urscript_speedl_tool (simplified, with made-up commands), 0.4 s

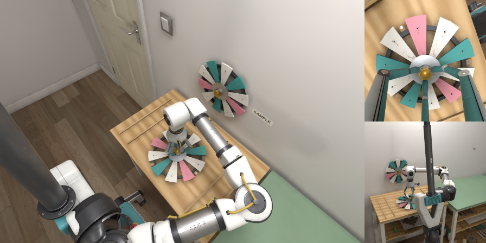R -20 820 383, 0 100 0, -96 0 27, 34, tips 0 -23 199, 20 12 199, -20 11 199. Camera 867, 0 83 56, 100 -1 0

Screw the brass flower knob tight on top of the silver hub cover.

speedl(in_tool([0.001, 0.001, 0.000, -0.01, -0.01, -2.23]), a=5)
rq_move(197)
set_thumb([0.000, -0.006, 0.000])
set_index([0.002, 0.001, 0.000])
set_middle([-0.005, 0.004, 0.000])
